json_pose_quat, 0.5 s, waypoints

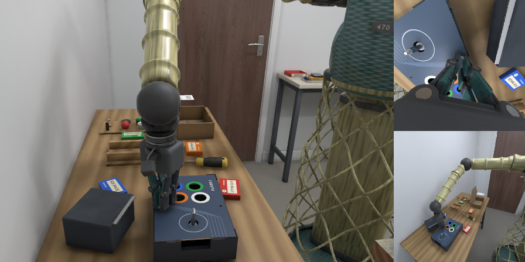R 811 -246 81, -7 -2 -100, 12 -99 1, 8. Base. Camera 1232 181 495, -72 -58 -38, -64 77 3
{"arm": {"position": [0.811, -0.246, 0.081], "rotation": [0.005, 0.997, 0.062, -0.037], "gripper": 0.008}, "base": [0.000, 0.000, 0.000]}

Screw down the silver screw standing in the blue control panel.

{"arm": {"position": [0.818, -0.230, 0.080], "rotation": [-0.014, 0.893, -0.448, -0.034], "gripper": 0.000}}
